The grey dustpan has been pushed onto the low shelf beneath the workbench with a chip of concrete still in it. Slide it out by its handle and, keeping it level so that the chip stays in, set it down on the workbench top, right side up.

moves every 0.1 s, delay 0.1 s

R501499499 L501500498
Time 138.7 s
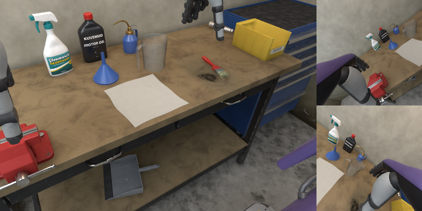C540 R540584470500600500447500585168t526482716i537682718m507683719r478684713l451681680e671538481 L418578341500600500554500416168t526519716i537318718m507317719r478316713l451319680e454585224

hold
Ri501500500m501500500r500482502l500496502
Ri503500500m502500500r501428488l503461511
Ri504500500m503500500r503398448l510407492
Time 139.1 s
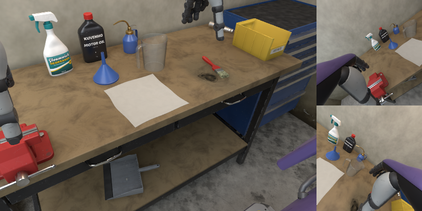C540 R540584470500600500447500585168t526482716i538682718m508683719r478652714l452668686e671538481 L418578341500600499554499416168t526519716i537318718m507317719r478316713l451319680e454585224

Rm503500500r504417408l513396443
Rr503465422l508437421
Rr501495461l502485441
Rl501502479 L502499498
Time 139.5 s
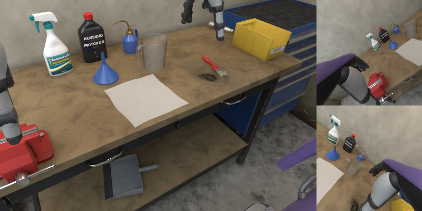C540 R540584470500600500447500585168t526481716i541682718m511683719r482570619l462566613e671538481 L418578341500600500554500416168t526519716i537318718m507317719r478316713l451319680e454585224

Rt500501500i501498501m500499500r501500497l501502491
R503502493500499501500t500509502i501488501m500491500 L503499500
R505506484499499502500t500514502i500486501m500488500r500500499l500501496 L506499501500501501500
R508511473498498503500t500513501i500489500m500488500 L510498502501502501500
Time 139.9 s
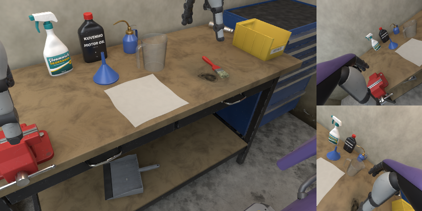C540 R541585468499600500446500584163t526486717i542673720m511677719r483570616l463568605e672538481 L418578342500600500554500416168t526519716i537318718m507317719r478316713l451319680e454585224

R511515464498497504500t500508500i500490499m500488500 L512497503501503501500
R512517457497497505500i500489500m500488500e508521505 L513498504501503501500
R513519453496496504500i500489500m500488500 L514498504501503501500
R514521451495496503500t500503498i500488500m500488500 L516497505501503501500
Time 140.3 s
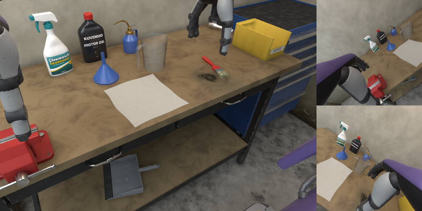C540 R546593449490599497443497582134t526498718i541657720m511659719r483570616l463568604e676547484 L424577344498600501550502413168t526519716i537318718m507317719r478316713l451319680e454585224

R514523451494496503500t500510500i500489500m500488500 L517497506501504501500
R513523452494496503500t500512500i500488500m500488500e503527502 L519497507502505501500
R513524452494495503500t500511500i500488500m500488500e503527501 L522497507502505501500
R512525452494495503500t500510500i500488500m500488500e502531500 L522497507502504501500
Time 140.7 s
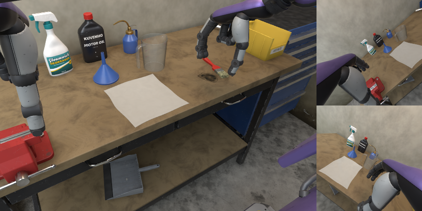C540 R551603428482598490438497579106t526510718i541641720m511643719r483570616l463568604e677557484 L431576348495600502544504410168t526519716i537318718m507317719r478316713l451319680e453584225

R512527454493496503500t500511500i500488500m500488500e502533499 L522496507503504501500
R511531456493496503500t500511500i500488500m500488500e504536499 L522496507503505501500
R510533457493496502500t500511500i500488500m500488500e504538498 L522497507502505501500
R509535459492497502500t500511500i500489500m500488500e505540496 L521497507502505500500
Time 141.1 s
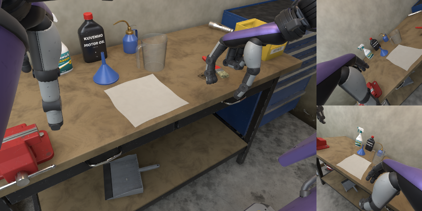C540 R556616408476595481434499576076t526524718i541625720m511627719r483570616l463568604e676570483 L441575353492600504538507408168t526519716i537318718m507317719r478316713l451319680e452582225

R508538461492497503500t500511500i500495500m500495500e510543496 L520497506503505500500
R506542465492497503500t500512500i500497500m500495500e513546494 L518497505503505500500
R504545469492498503500t500512500e516547493 L517498505503504500500
R501547473492499503500t500506500m500499500e519547492 L515498504502503500500
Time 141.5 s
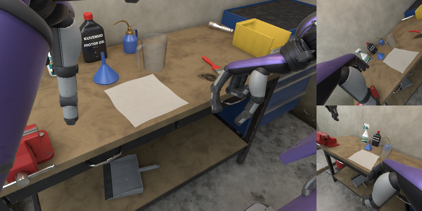C540 R558632394473592471432503573057t527537718i541619720m511620719r483570616l463568604e676583481 L447574356491599507532510406168t526519716i537318718m507317719r478316713l451319680e452582226

R499549478492500502500t500507499i500495499m500495499r500500498l501500498e521547491 L513498503502503500500
R498548484492501502500t500504500i500499500m500499500r499500500l501500500e525543491 L511498502502502500500
R497543490493501502500t500508498i500497499m500496499r500500499l501500499e526537492 L509499502502502499500
R497533494495501502500t501516497i499494499m500494498r500501495l501501496e522527494 L508498501502502499500
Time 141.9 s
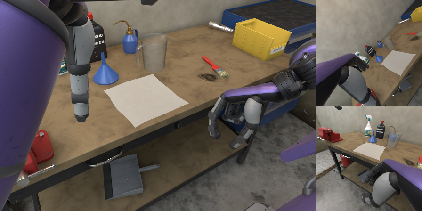C540 R557655384470587460432510572044t527546717i541616719m511616719r482570615l463568604e683607475 L453573359490599510528512405168t526519716i537318718m507317719r478316713l451319680e451582227

R498524497496501501500t499500500i500502500m500502500r500500501l500500501e517518496 L506499500501502500500
R498513499498502501500t499495502l500500502e512510498 L504499499
R500505501
hold
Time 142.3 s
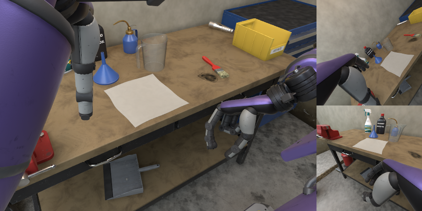C540 R556662383469585457432512573045t526546718i541617719m511618719r482570616l462568604e687612473 L455573359490599510527513405168t526519716i537318718m507317719r478316713l451319680e451581227

hold
hold
hold
L501500497
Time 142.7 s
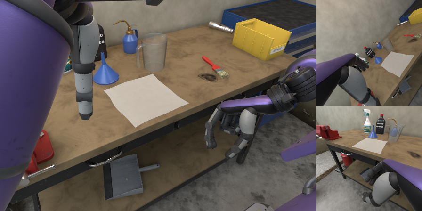C540 R556662383469585457433512573046t526546718i541618719m511618719r482570616l462568604e687612473 L455573359490599511527513405168t526519716i537318718m507317719r478316713l451319680e451582228

R500499498 L502499496
hold
hold
hold
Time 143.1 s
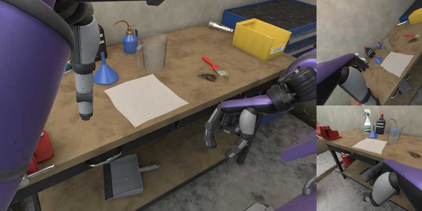C540 R556661383469585457433512573046t526546718i541618719m511618719r482570616l462568604e686612473 L455573359490599511527513405168t526519716i537318718m507317719r478316713l451319680e452582228

R501500499 L501500498
R501503499e510518495 L501504498e498498502
R501509499e513541487 L501509498e498501499
R501516499e513553483 L501515498e498504497
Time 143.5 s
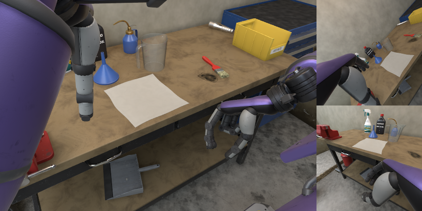C540 R556662383469585457432512573046t526546718i541618719m511618719r482570616l462568604e687615472 L455574359490599511527513405168t526519716i537318718m507317719r478316713l451319680e452583227

R500520498e513556482 L500520498e498508497
R500524498e514557480 L501524498e499513498
R501526498e513553480 L502525498e499515499
R501523499e510545484 L501522498e498510499
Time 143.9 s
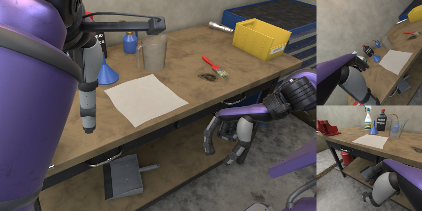C540 R556674383470585457432512572046t526546718i541618719m511618719r482570616l462568604e692644462 L455585359490599511527514405168t526519716i537318718m507317719r478316713l451319680e452594226

R500519499e508540487 L501520498e497505498
R500518499500500500500e505536489 L502517498e496502498
R500519498e505536489 L502518499e496504499
R500518498e504534490 L501518499e496505499
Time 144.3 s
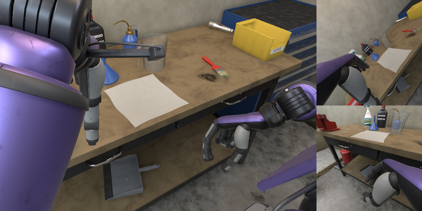C540 R556682383470585456432513572046t526546718i541618719m511618719r482570616l462568604e693661456 L455594359490599511527513405168t526519716i537318718m507317719r478316713l451319680e452602226

R501518499e504533491 L501518498e497505499
R501519499e504534490 L501518498e497507499
R500520499e504536488 L501520498e497509500
R500519498e503534489 L501519499e496507499
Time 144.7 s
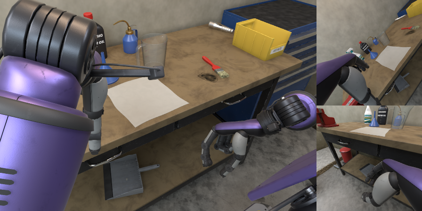C540 R556690383470585457432513572046t526546718i541618719m511618719r482570616l462568604e693672452 L455602359490599511527513405168t526519716i537318718m507317719r478316713l451319680e451609227

R500518498e502533489 L501518499e496505499
R501519499e503534487 L501518498e497506499
R501519499e503534487 L501518498e497507499
R500519499e503535485 L501519499e496508500
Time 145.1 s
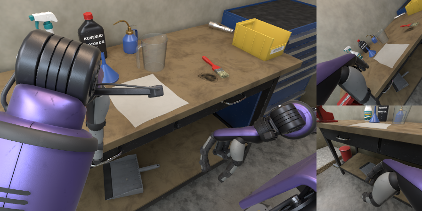C540 R556700383470585457432513572046t526546718i541618719m511618719r482570616l462568604e694692444 L454611359490599511527513405168t526519716i537318718m507317719r478316713l451319680e451621228

R500519498e502536482 L502519499e496508500
R500517499e501537479 L502517498e496507499
R500514499e499536479 L501513498e496502498
R500509499e497531479 L501508498e496496497
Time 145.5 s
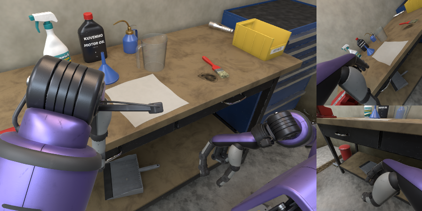C540 R556708383470585456432513572046t526546718i541618719m511618719r482570616l462568604e693708435 L455619359490599511527514405168t526519716i537318718m507317719r478316713l451319680e450630229

R499503499501501501500e498521480
R500499499e501508489 L501498498
Re501501497
hold
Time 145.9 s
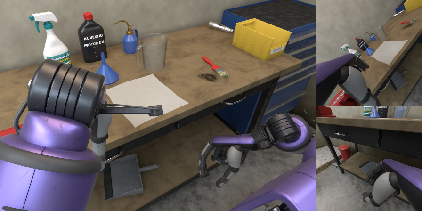C540 R556708383469585457432512573046t526546718i541618719m511618719r482570616l462568604e692714429 L455619359490599511527513405168t526519716i537318718m507317719r478316713l451319680e449629229

hold
R495507503500501500500
R490514509501503500500
R484521515501505501500
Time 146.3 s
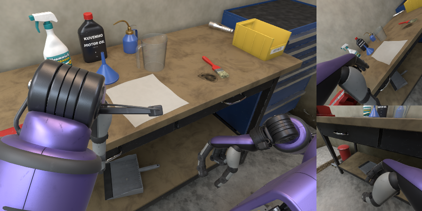C540 R553711385468585458434512574046t526546718i541618719m511618719r482570616l462568604e692714428 L455620359490599511527513405168t526519716i537318718m507317719r478316713l451319680e449630229

R480525520501506502500
R476529524502507502500e505501498
R474531526502508502500e502501498
R473531526502508502500e500502495
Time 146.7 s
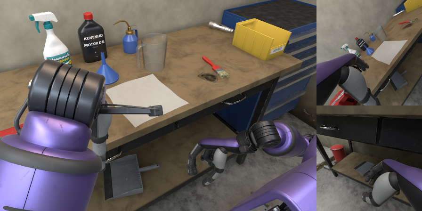C540 R542724395464586462440510580046t526546718i541618719m511618719r482570616l462568604e693715427 L455620359490599511527513405168t526519716i537318718m507317719r478316713l451319680e449629229

R473531528503509503500e499503493
R473531529503509503500e497503492
R474531528503509503500e495503492
R473530528503509503500e492503492
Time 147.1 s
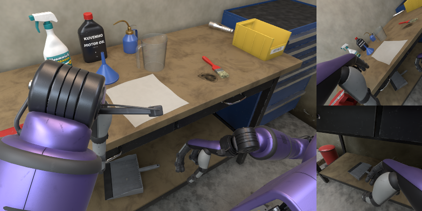C540 R529738408460586468449508585046t526546718i541618719m511618719r482570616l462568604e690715425 L455620359490599511527513405168t526519716i537318718m507317719r478316713l451319680e449630229

R473529529503509503500e489502491
R473529529503509503500e487501491
R473528529503508504500e485500491
R474529530504508503500e483500491
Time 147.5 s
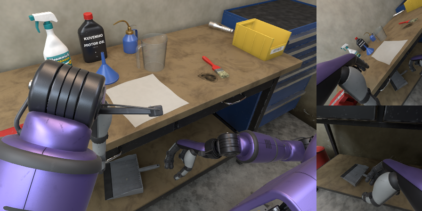C540 R518750419456586473456506590046t526546718i541618719m511618719r482570616l462568604e685715423 L455620359490599511527513405168t526519716i537318718m507317719r478316713l451319680e449630229

R473528531503508503500e480499491
R473527531503508503500e478498491
R473526531503509503500e476496491
R474527530503509503500e474493494
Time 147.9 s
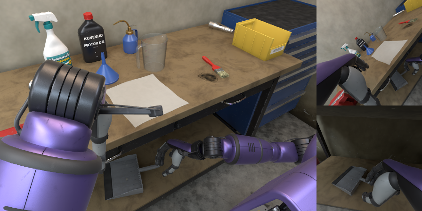C540 R503765435452585479466503594046t526546718i541618719m511618719r482570616l462568604e673713420 L455620359490599511527513405168t526519716i537318718m507317719r478316713l451319680e449630229

R475526529503508503500e472485508
R478522527503507503500e472479520
R482517524503506503500e474478521
R487511518502504502500e477480517
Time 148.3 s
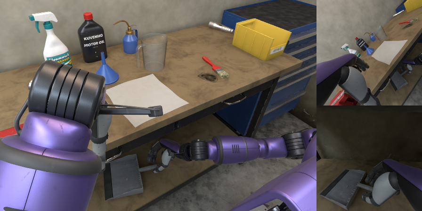C540 R492776446448584486474500597046t526546718i541618719m511618719r482570616l462568604e662705427 L455620359490599511527513405168t526519716i537318718m507317719r478316713l451319680e449630229

R491506512502503501500e481483513
R496502507e487490507
Re492496502
hold
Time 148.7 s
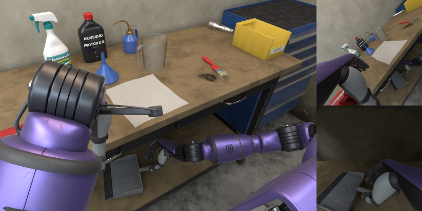C540 R490778450447584488476499597046t526546718i541618719m511618719r482570616l462568604e659701431 L455620359490599511527513405168t526519716i537318718m507317719r478316713l451319680e449630229

hold
R496507501e488492501
R492515502e481486504
R491518501e478485503
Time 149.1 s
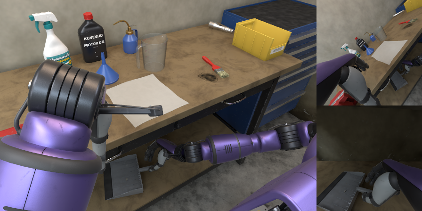C540 R488781450447584488476499597046t526546718i541618719m511618719r482570616l462568604e657700431 L455620359490599511527513405168t526519716i537318718m507317719r478316713l451319680e449630229

R492517500500501500500e477485501
R491516499e475485498
R490515499t500506499i500497500m500497500e474486495
R492513499t500507500m500496501e477490490
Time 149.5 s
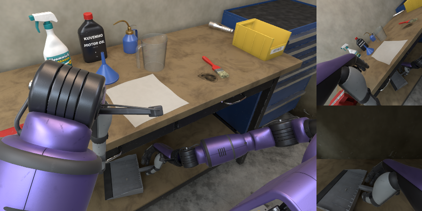C540 R483791450446584488477499597044t526547718i541617719m511618719r482570616l462568604e647693432 L455620359490599511527513405168t526519716i537318718m507317719r478316713l451319680e449630229

R494509498i500496500m500496500
R497503499t500504500i500496500m500495500
Rt500504500i500496500m500495500
Rt500504500i500496500m500495500
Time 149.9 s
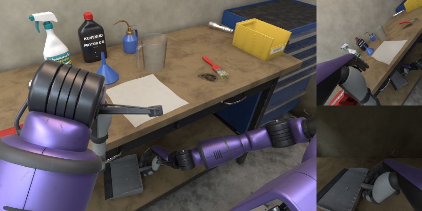C540 R481794450447584488477499597031t526554718i541612719m511611719r482570616l462568604e644692430 L455620359490599511527513405168t526519716i537318718m507317719r478316713l451319680e449630229

Rt500504500i500496500m500495500
Rt500504500i500496500m500495500
Rt500504500i500496500m500495500
Rt500504500i500496500m500501500
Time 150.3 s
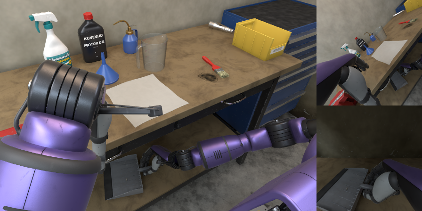C540 R481793450447584489477499597022t526559718i541607719m511606720r482570616l462568604e644692430 L455620359490599511527513405168t526519716i537318718m507317719r478316713l451319680e449630229

Rt500500499i500496501
Rt500501499i500501500m500498499
Rt501513496i499495497m500492497r500501497l501500498
Rt502526492i498489495m500486495r500500495l501501495
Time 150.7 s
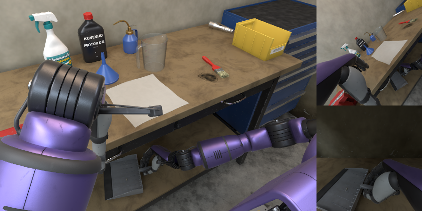C540 R481793450447584489477499597020t526559717i542606720m511606719r482570616l462568604e644692430 L455620359490599511527513405168t526519716i537318718m507317719r478316713l451319680e449630229

Rt503533489i497485495m499484494r500500495
Rr500500495l501501496
Rm499484493r500501495l501501496
R501499500r500501495l501501496
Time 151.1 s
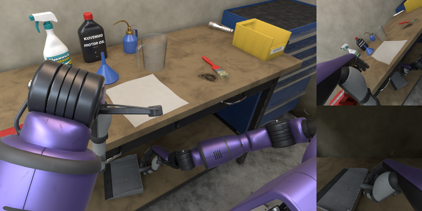C540 R481793450447584489477499597016t526562717i541605719m511604719r483571608l463570598e644692430 L455620359490599511527513405168t526519716i537318718m507317719r478316713l451319680e449630229

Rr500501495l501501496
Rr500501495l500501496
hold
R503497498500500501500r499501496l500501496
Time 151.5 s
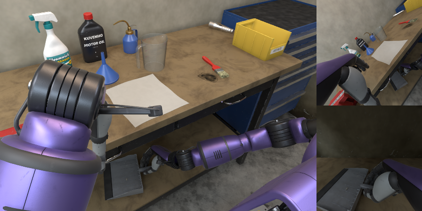C540 R481793450447584489477499597016t526562717i541604719m511604719r483572602l462572593e644692430 L455620359490599511527513405168t526519716i537318718m507317719r478316713l451319680e449630229

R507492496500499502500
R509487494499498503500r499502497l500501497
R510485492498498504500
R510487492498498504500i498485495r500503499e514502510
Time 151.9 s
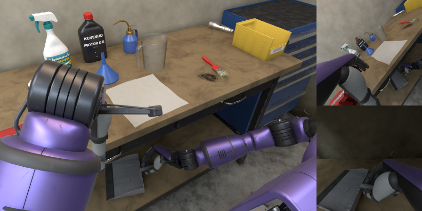C540 R485789448444582488476498597015t526562717i541605719m511604719r482573599l461573589e651695434 L455620359490599511527513405168t526519716i537318718m507317719r478316713l451319680e449630229

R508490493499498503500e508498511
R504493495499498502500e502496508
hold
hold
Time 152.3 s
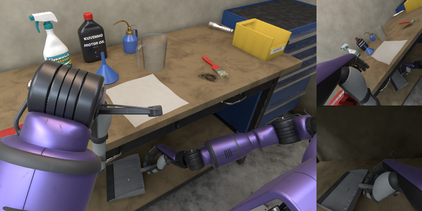C540 R487786446442580486475498597015t527562717i541605719m511603718r483575598l461573589e655694438 L455620359490599511527513405168t526519716i537318718m507317719r478316713l451319680e449630229

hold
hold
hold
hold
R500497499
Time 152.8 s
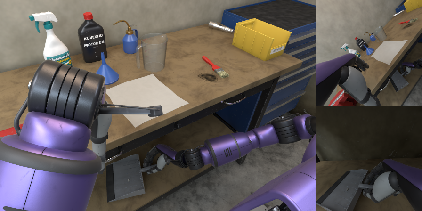C540 R487786446442580486474499597015t527562717i541605719m511603718r483575598l461573589e655694438 L455620359490599511527513405168t526519716i537318718m507317719r478316713l451319680e449630229

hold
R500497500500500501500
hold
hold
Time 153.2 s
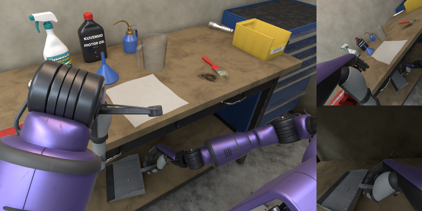C540 R487786446442580485474499597015t527562717i541605719m511603718r483575598l461573589e655694438 L455620359490599511527513405168t526519716i537318718m507317719r478316713l451319680e449630229

R501506499
R501513499500502500500
R501515499501503500500
R501513498501502499500t501523492i498489496m499489495
